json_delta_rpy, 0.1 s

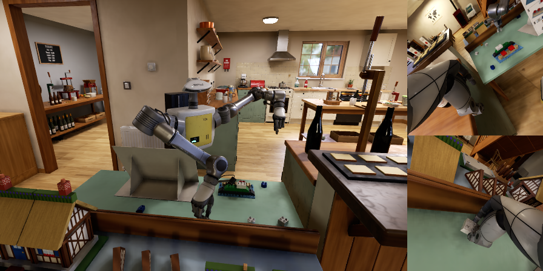R 622 -349 40, 0 0 -100, 22 -98 0, 13, tips 15 30 134, 18 70 135, 7 47 75, -11 43 66. L 461 357 263, 0 -1 -100, -71 71 0, 34, tips 13 -16 133, 16 -86 135, 7 -47 80, -11 -43 71. Base. Camera 1192 -796 637, -75 58 -30, 61 79 0

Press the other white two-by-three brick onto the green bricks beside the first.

{"right": {"position": {"x": -3.5, "y": 24.0, "z": 7.1}, "grip": 0.00, "ring": {"ring_x": 0.0, "ring_y": 0.5, "ring_z": -1.0}}}
